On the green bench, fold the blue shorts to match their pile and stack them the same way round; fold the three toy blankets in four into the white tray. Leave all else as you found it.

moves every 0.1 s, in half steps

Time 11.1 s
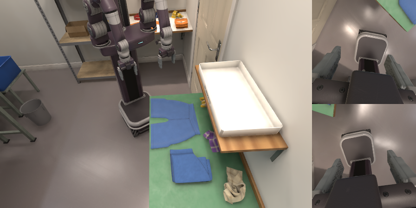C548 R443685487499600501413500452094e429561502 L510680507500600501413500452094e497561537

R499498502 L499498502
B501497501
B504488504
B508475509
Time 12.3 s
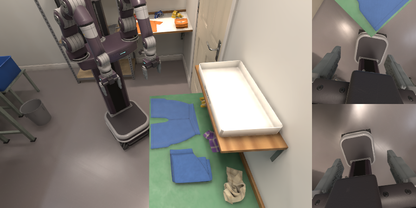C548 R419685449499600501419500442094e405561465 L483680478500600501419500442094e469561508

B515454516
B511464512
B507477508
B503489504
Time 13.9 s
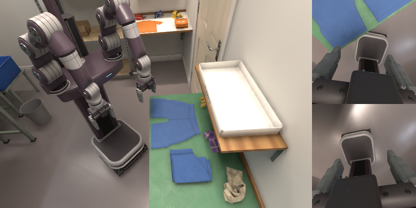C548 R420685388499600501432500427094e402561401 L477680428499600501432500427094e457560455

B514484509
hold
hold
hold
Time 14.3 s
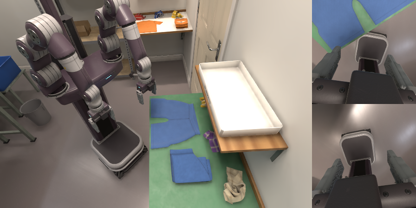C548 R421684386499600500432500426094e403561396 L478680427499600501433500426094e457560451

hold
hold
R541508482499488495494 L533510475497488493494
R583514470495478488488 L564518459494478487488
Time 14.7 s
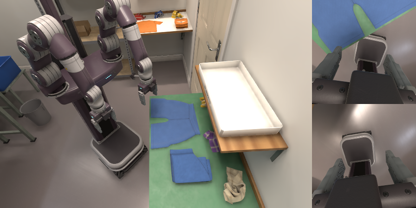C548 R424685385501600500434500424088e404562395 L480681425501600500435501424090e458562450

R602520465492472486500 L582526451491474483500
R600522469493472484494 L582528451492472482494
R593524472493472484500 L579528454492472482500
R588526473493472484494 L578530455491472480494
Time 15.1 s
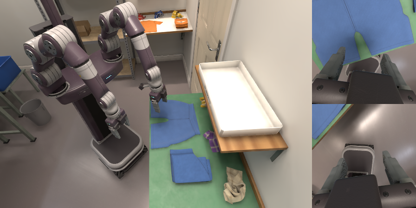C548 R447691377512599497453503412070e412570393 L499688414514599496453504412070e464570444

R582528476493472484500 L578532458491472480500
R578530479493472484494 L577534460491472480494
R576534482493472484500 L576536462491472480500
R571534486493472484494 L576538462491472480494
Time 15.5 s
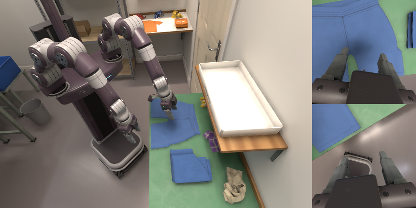C548 R463698373522597496472503404058e418580390 L515696405527596495472503404058e470582439

R564534489492472482500 L575540463491472480500
R561536492494472483495 L573540467492472482496
R555538498495476485500 L572542468493476484500
R551540500495480488497 L571544470495480488500
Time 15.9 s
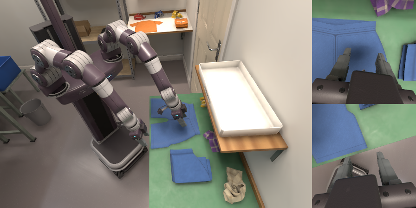C548 R476706372533594497490501401050e421593390 L530705398538592497490501400054e474598435

R546544501498484492500 L568550471496484491500
R540550503499486495497 L567554473499488495496
R536554503499488495500 L565558476499490495500
R531552502499490495500 L559556479498490496500
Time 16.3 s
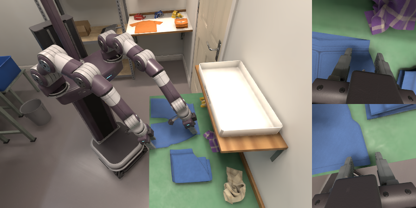C548 R484717372536593500500500400047e424606389 L544717393541591500500501400050e480620432

R517532503 L537536489499494497500
R503510502
L500496500
hold
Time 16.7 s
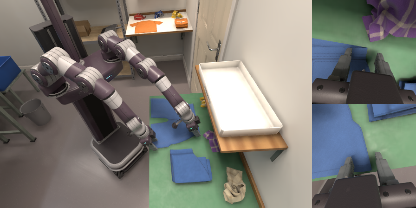C548 R486720372537593500501500400047e425611389 L548720391542591501501501400050e480632433

hold
R500500500500498500500
hold
L496496502
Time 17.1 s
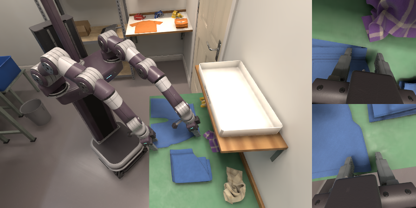C548 R486720372537593501502500400047e425612389 L548720391542591501501500400050e480632433

L495496504
hold
hold
hold
R498504503 L496504502
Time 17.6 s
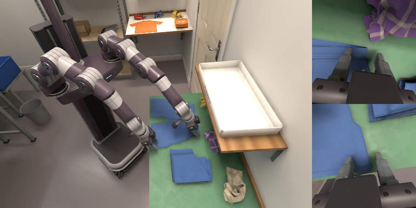C548 R486720372537593501502500400047e425612389 L548720392542591501501500400050e480631433

R497510505 L495510504
R497514505 L495512504498500499500
R498512503501502498500 L497512505
R498512503 L496514507
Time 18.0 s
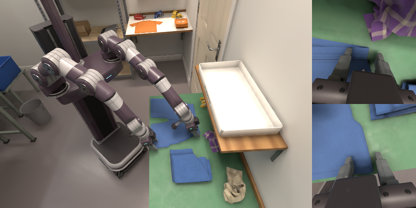C548 R486723373537593501502500400047e425614389 L547723392542591500501500400050e480633433

R497512505 L494514506
hold
hold
R497502501
hold
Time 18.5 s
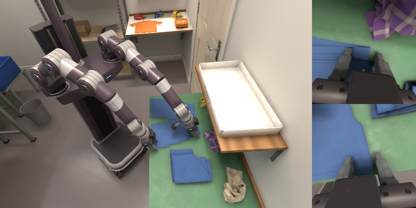C548 R486725373538593501501501400047e425616390 L547725393542591500501500400050e480635433

hold
R497504501 L499500502
R497504501499500502494 L499502502500500500494
R496504502 L498502503
R498504503500500500490 L497502505500500500493
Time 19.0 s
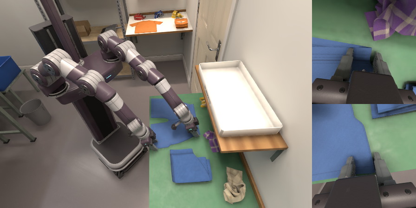C548 R486725373537593501501501400041e425616390 L547725393542591500501500400044e480636433

R497504505 L497502505
R497504505500500500492 L497502505500500500493
L498502508
R497504505497500501495 L498502508500498500494
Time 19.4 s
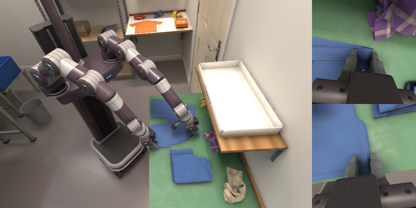C548 R486725374538593501501501400027e425616390 L547725393543591500501500400030e480635433

hold
R497504505500500500494 L499502506500500500493
R496504507 L498502508
R496504507500500500495 L498502508500500500494
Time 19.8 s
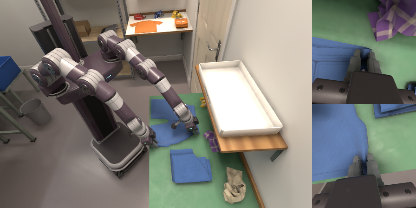C548 R486725375538593501501501400016e425616391 L547725394543590501501500400017e480634434

R498504508 L498502508
R496506507499500502496 L498502508500500500496
R496506507
R496504507500500500495 L499502506
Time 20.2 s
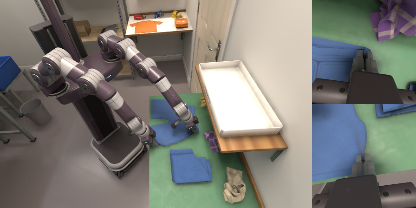C548 R486725376538593500501500400005e425615391 L547725395543590500501500400008e481633434

R496504507 L498502508
R496506507 L498502508
hold
hold
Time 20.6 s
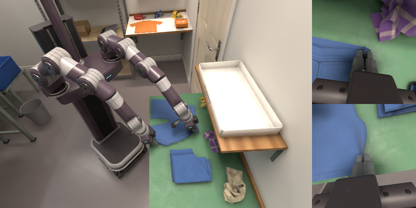C548 R486725376538592500501500400004e425615392 L547725396543590500501500400008e481632434

hold
R497478510 L498488508496500500500
R495450516499500502500 L499472513491500499500
R498430522496500500500 L499462518488500500500
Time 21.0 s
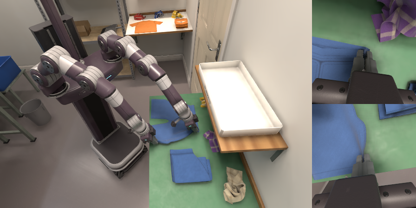C548 R486722377538592500501500400004e425610393 L547724396543590499501498400007e482627435

R495432527 L498460520488500500500
R495440532497500501500 L497464521490500501500
R497446533496500502500 L498468520490500501500
R497448540 L498472522491500499500
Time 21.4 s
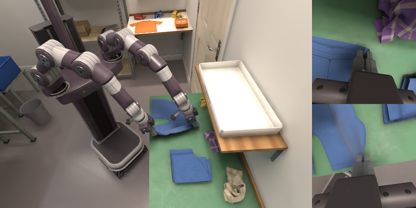C548 R485708384538593497501497400004e425597398 L547716401542590490501489401006e483615439

R498450547497498501500 L498472527489500498500
R496454554496498500500 L498474531489500498500
R497458556 L498476531491500499500
R499468553497500501500 L497482528493500500500
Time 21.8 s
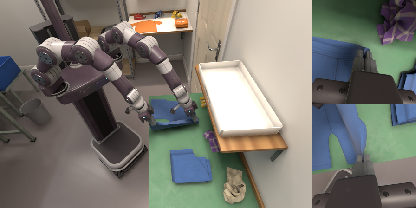C548 R485698395538592495501494400004e427585405 L547711407543589484501481402006e484608444

R499478548 L497486524493500500500
R499482548498500499500 L496488526493500500500
R500480551 L497488528493500500500
R498482555496500500500 L498488531493500500500
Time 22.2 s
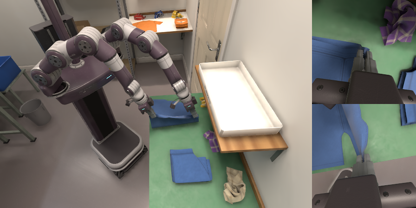C548 R485694405539592494501493400004e430579411 L547708412543588479501476403006e485603448

R497484561 L497490533491500499500
R496486565496500502500 L496492535491498499500
R498492566496500502500 L497494536491498499500
R498498566496502502500 L496498537491500499500
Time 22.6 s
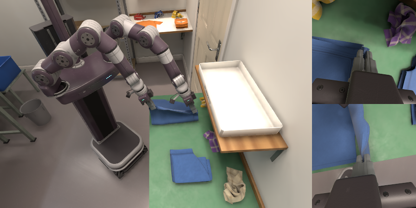C548 R485692418538592491501490401004e429577421 L547707419543586473502470405006e486600454

R498504566 L497500536491500499500
R495508567497500501500 L497504536491500499500
R495512567 L497506536491500499500
R496514565497500501500 L497506536491500499500
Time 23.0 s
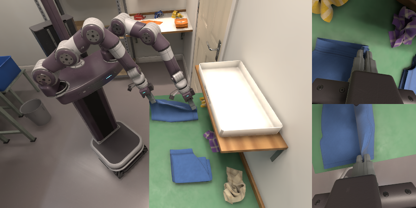C548 R485693430538592489501488401004e429579432 L547708426543584468502464407006e488599460

R496518562497500501500 L497506533491500499500
R495522560 L497510533491500499500
R495528555497500498500 L498514531491500499500
R496534554 L499518530488500500500
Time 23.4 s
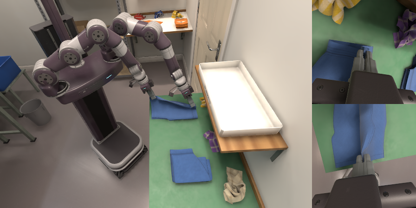C548 R485698444537592486501485401004e430585441 L546710433543582462502457410006e491601466

R497542552496498500500 L497520528488500500500
R498544547 L498520527491500499500
R496528530 L498512515
L498502503498500499500
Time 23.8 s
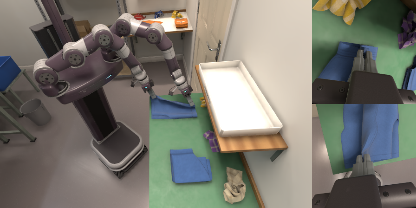C548 R485706453537591484501483402004e431593449 L546714438543579457502451413006e493605470

L498496499498500499495
R495498497
hold
hold
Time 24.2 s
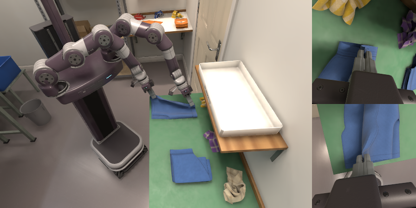C548 R485707454538591485502483401004e431593448 L546714438543579456501451413004e493605471

hold
L498498499
hold
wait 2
R496482479 L499490490505500499500
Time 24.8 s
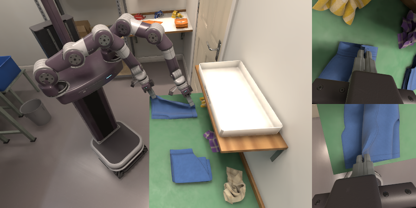C548 R485707454538591485502483401004e431593448 L546714438543579456501451413004e493605471

R496464456503500499500 L499482478510500499500
R497456442 L498476468510500499500
R495458441503502499500 L498478468509498501500
R496460444502502501500 L498478471509500501500
